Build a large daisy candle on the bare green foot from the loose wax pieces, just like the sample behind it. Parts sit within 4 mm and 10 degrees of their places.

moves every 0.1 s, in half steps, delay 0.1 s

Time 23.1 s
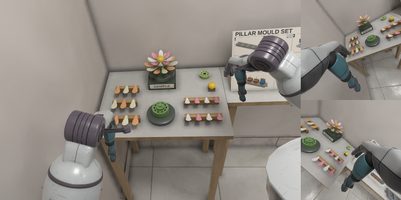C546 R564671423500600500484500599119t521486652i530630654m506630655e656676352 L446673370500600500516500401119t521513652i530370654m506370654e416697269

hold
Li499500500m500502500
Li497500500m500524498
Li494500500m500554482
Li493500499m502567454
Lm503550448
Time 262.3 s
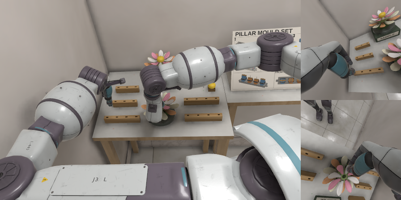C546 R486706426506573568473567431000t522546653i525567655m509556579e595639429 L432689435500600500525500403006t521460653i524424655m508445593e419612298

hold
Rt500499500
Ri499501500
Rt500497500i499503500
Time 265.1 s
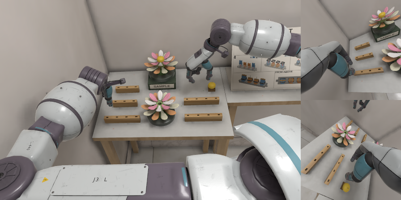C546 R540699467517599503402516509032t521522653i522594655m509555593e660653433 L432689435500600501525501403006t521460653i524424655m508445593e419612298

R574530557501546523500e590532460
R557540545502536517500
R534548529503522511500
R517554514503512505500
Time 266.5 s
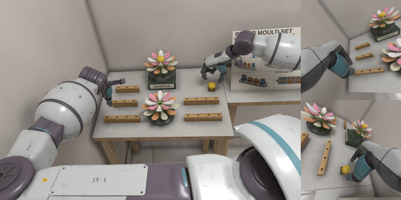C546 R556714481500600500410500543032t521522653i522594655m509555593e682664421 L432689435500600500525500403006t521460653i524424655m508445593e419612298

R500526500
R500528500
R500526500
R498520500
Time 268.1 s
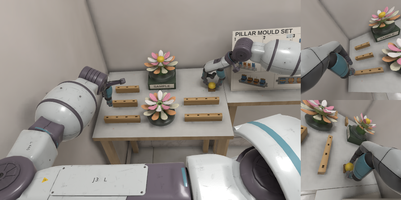C546 R556722481500600500410500544019t521529653i523582655m509555590e681668419 L432689435500600500525500403006t521460653i524424655m508445593e419612298

R500492500m500500496
R498480500m500500496
R493468496e502482511
R477456486m500500496
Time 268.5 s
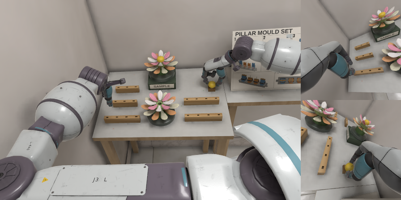C546 R555719480500600500410500544019t521529653i523582655m509555585e681667420 L432689435500600500525500403006t521460653i524424655m508445593e419612298

R457450475
R433446463m500500496
R419446453
R410448449m500501497
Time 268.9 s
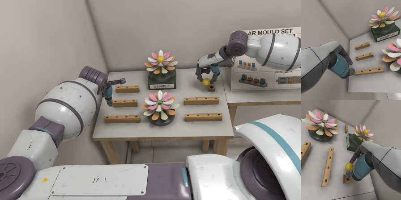C546 R545709474500600500410500544019t521529653i523582655m509555581e677664423 L432689435500600500525500403006t521460653i524424655m508445593e419612298

R408448449
R408450449e424486523
R408450449e422482522
R406460446e418488517
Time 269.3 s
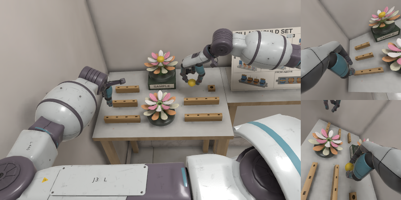C546 R522696462500600500410500544019t521529653i523582655m509556578e657662429 L432689435500600500525501403006t521460653i524424655m508445593e419612298

R405476444
R400488445
R400496445
R406506448
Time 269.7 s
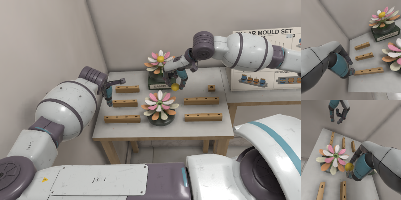C546 R504693451500600500410500544019t521529653i523582655m509556578e642662430 L432689435500600500525500403006t521460653i524424655m508445593e419612298

R419510453e425504494
R444520468e450506492
R467526482
R485526492
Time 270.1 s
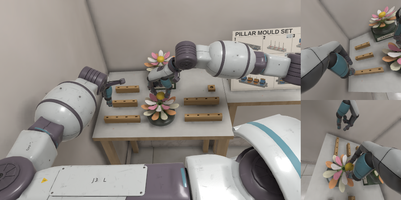C546 R488697442501600500410500544019t521529653i523582655m509556578e625664428 L432689434500600500525501403006t521460653i524424655m508445593e419612298

R497518497
hold
hold
hold
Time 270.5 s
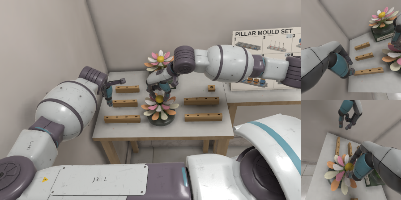C546 R488699441500600500410500544019t521529653i523582655m509556578e625665428 L432689435500600500525500403006t521460653i524424655m508445593e419612298

Rt502512498
hold
hold
hold
R498504500
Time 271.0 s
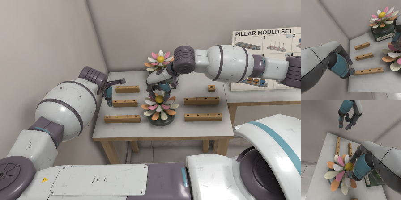C546 R488699441500600500410500544019t522529653i523582655m509556578e625665428 L432689435500600500525500403006t521460653i524424655m508445593e419612298

R498510500
R499514498
R498512500
R500510500
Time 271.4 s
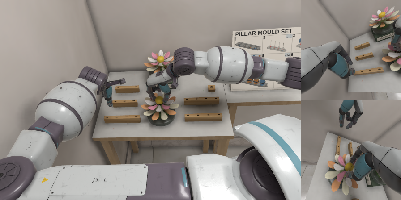C546 R487701441500600500410500544019t522529653i523582655m509556578e625666427 L432689435500600500525500403006t521460653i524424655m508445593e419612298

R500508500
R500508500
R500506500
hold
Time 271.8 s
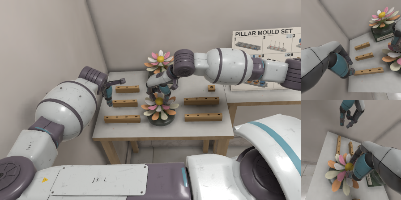C546 R487703441500600500410500544019t522530653i523582655m509556578e625667427 L432689435500600500525500403006t521460653i524424655m508445593e419612298

hold
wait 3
R500502500
R500504500
R500504500
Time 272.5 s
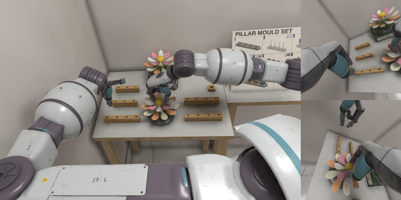C546 R487703441500600500410500544019t522530653i523582655m509556578e625667426 L432689435500600500525500403006t521460653i524424655m508445593e419612298

R500504500t502509498i501492498
Rt500503499i500497499
Rt500499500i500501500
hold
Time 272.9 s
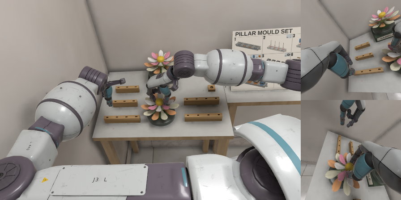C546 R487704441500600500410500544020t522529653i523583655m509556578e625668426 L432689435500600500525500403006t521460653i524424655m508445593e419612298

Rt500499500i500501500
R500492500t500499500
R500482500t500499500i500501500
R500464500t500499500
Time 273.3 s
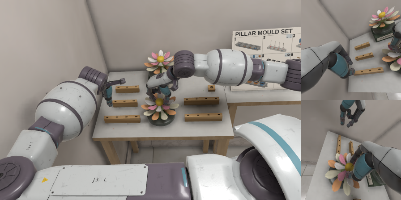C546 R487704441500600500410500544022t522527653i523585655m509556578e625667426 L432689435500600500525500403006t521460653i524424655m508445593e419612298

R502450499i500502500m500499504
R512440493t500501500m500499507e506470516
R529440484t500502500m500500507e522472518
R559452471m500500508e549486512
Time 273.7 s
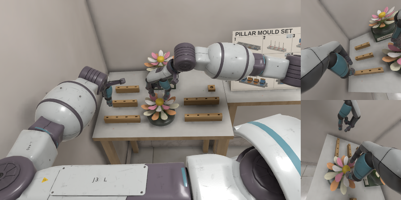C546 R489692440500600500410500544023t522527653i523586655m509555583e627662430 L432689435500600500525500403006t521460653i524424655m508445593e419612298

R582468458m500500507e573500505
R599480450m500499506e586506501
R604484447m500500503
R601488449m500500502
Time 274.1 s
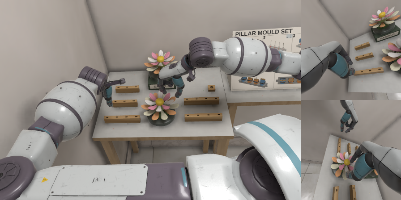C546 R504686433499600501410499544021t522529653i523587655m509554591e639662430 L432689435500600500525500403006t521460653i524424655m508445593e419612298

R592490452
R571494464
R545496476
R521500489
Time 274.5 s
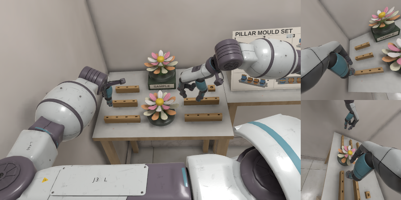C546 R524683423499600501410498544021t522529653i523587655m509554593e657664428 L432689434500600500525501403006t521460653i524424655m508445593e419612298

hold
hold
hold
hold
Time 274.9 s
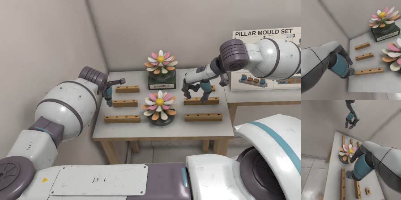C546 R526683422500600500410500544021t522529653i523587655m509554593e659664428 L432689435500600500525500403006t521460653i524424655m508445593e419612298

hold
hold
hold
hold
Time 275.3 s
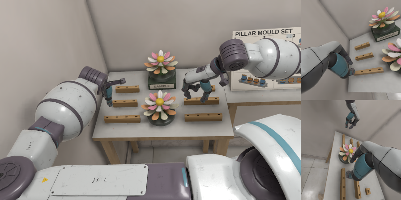C546 R526683422500600500410500544021t522529653i523587655m509554593e659664428 L432689435500600500525500403006t521460653i524424655m508445593e419612298

hold
hold
hold
hold
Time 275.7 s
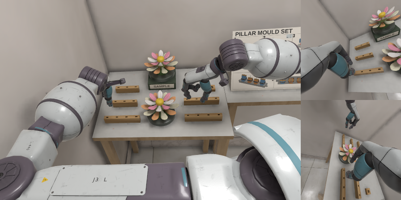C546 R526683422500600500410500544021t522529653i523587655m509554593e659664428 L432689435500600500525500403006t521460653i524424655m508445593e419612298

hold
